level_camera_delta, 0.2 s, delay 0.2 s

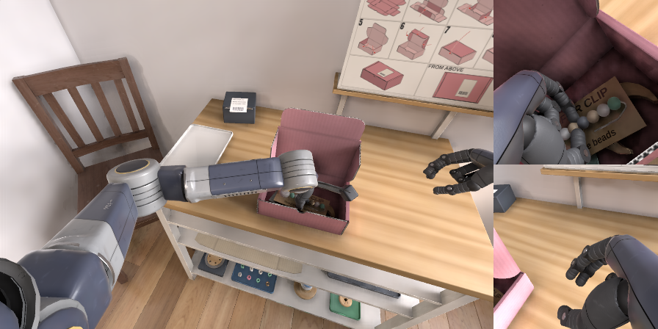R 407 396 331, -67 73 11, 16 0 99, 31, tips 15 24 125, 24 70 125, 7 70 126, -10 40 66, -21 39 60. L 149 541 383, -2 100 -5, -43 -6 -90, 2, tips 18 -34 106, 19 -56 109, 6 -45 63, -11 -43 56, -22 -42 51. Base. Head 12 46. Camera 1335, 0 72 69, 100 0 0

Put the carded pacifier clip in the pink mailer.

R428455516495513480501t500500500i500500500m500500500l499500500 L499490500500500500509t500507501i500492500m500500501r500500501l501500500
